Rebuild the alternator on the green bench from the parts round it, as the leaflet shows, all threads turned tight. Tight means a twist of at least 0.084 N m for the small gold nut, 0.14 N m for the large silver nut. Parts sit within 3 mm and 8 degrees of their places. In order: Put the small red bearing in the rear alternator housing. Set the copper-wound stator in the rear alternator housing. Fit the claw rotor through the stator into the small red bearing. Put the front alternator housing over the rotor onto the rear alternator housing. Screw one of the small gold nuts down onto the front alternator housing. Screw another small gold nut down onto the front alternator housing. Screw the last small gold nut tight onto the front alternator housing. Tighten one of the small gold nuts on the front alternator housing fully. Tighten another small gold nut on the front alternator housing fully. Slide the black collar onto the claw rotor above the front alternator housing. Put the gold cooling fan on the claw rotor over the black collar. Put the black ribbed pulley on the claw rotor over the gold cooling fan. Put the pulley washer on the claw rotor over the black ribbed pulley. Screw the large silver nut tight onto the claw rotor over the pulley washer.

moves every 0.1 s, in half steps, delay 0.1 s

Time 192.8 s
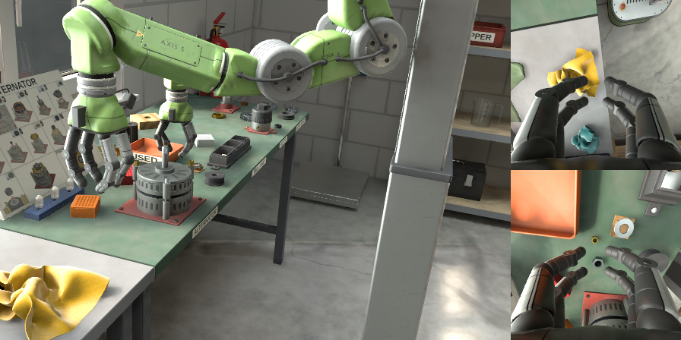C521 R451639633500600499599499489027t518478646i518521647m482521646r482478647e522565605 L441595467500600500588499453023t518520647i518480647m482481647r482519647e514547489

R502502500
hold
hold
R502504500502500500500
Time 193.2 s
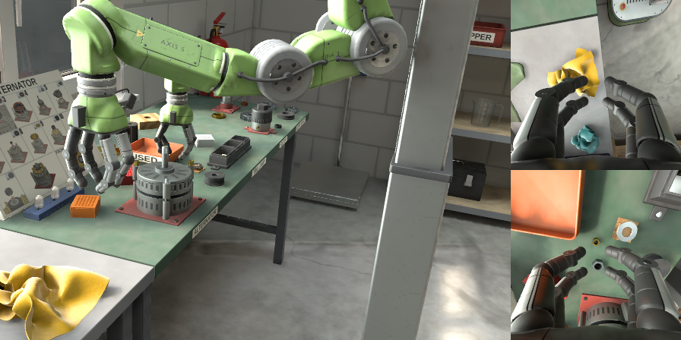C521 R452640633500600499600500490027t518478646i518521647m482521646r482478647e522565605 L441594467500600500588500453023t518520647i518480647m482481647r482519647e514547489

R502510500502502500500
R502518500502504500500
R502524500
R502530500500502500500
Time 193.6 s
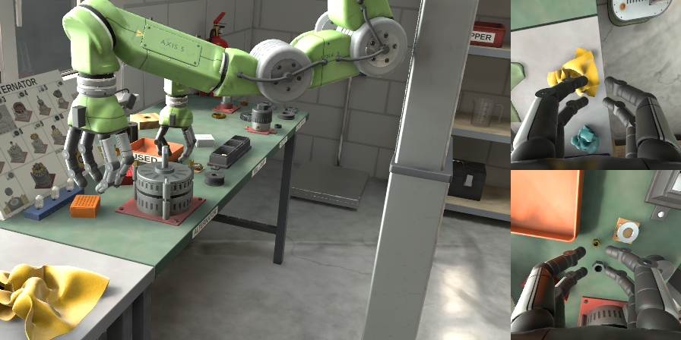C521 R452643633500600501599500489027t518478646i518521647m482521646r482478647e522565604 L441595467500600500588500453023t518520647i518480647m482481647r482519647e514547489

R502534498
R502528500
R502522500
R502512500
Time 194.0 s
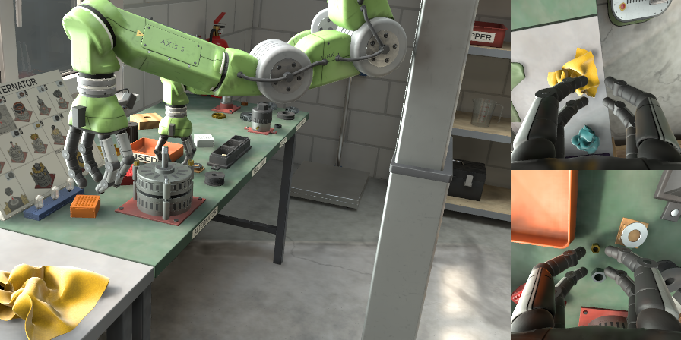C521 R452650633501600500599499488027t518478646i518521647m482521646r482478647e520565605 L441595467500600500588500453023t518520647i518480647m482481647r482519647e514547489

R504506499
hold
hold
Rt500502500i500497500m500497500r500503500
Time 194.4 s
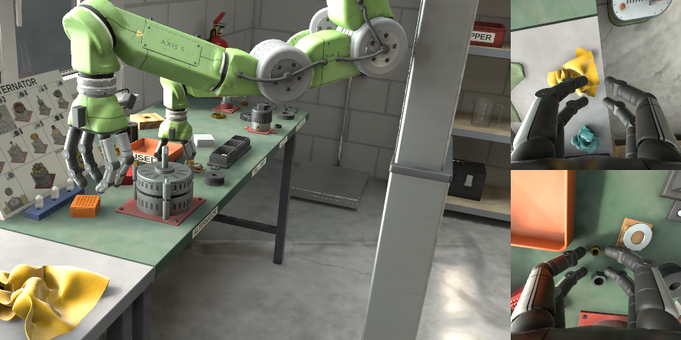C521 R452651633500600500599500488027t518478646i518521647m482521646r482478647e520566605 L441595467500600500588500453023t518520647i518480647m482481647r482519647e514547489

Rt500504500i500495500m500495500r500506500
Rt500504500i500495500
Rt500504500i500495500m500495500r500506500
Rt500504500i500495500m500495500r500506500
Rt500504500i500495500m500495500r500506500
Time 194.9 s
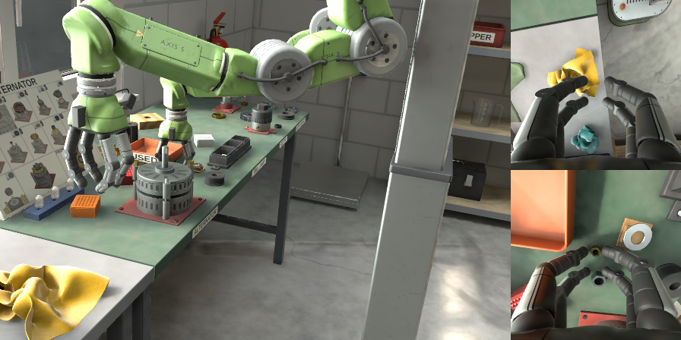C521 R452651633500600500599500488017t518483646i518516647m482516647r482484647e520566605 L441595467500600500588499453023t518520647i518480647m482481647r482519647e514547489

Rt500504500i500495500m500495500r500506500
Rt501500500i500499500m500495500r500506500
Rt500499500m500495500r500506500
Rm500495500r500506500
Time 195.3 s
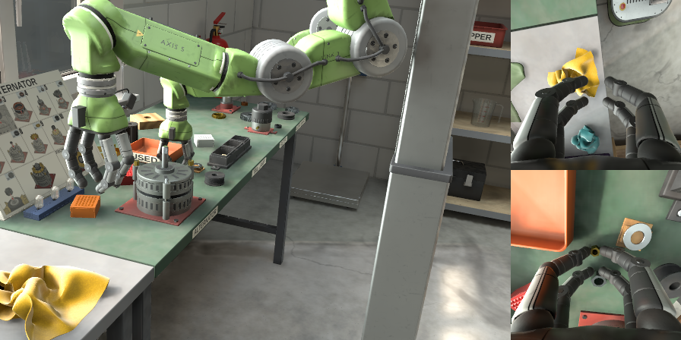C521 R452651633500600500599500488013t518485647i518513647m482510647r482491647e520566605 L441595467500600500588500453023t518520647i518480647m482481647r482519647e514547489

Rm500495500
Rt500504499i500494498m500496498r500504498
Rt500509497i500488495m500490495r500510494
Rt500513495i500482492m500484491r500516491
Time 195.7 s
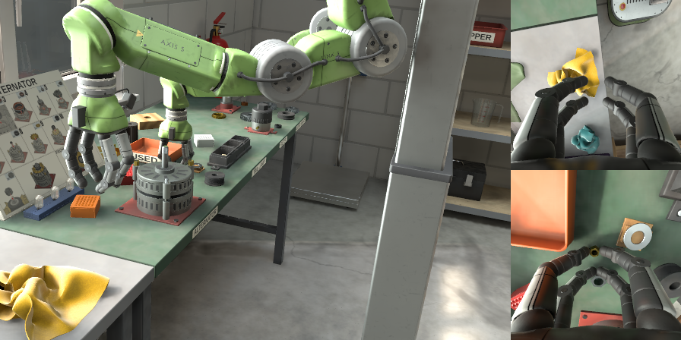C521 R452651633500600500599500488011t518485647i518512647m482507647r482494647e520566605 L441595467500600500588500453023t518520647i518480647m482481647r482519647e514547489

Rr500516491
R500494500r500516492
R500486500
R502468500498500502500
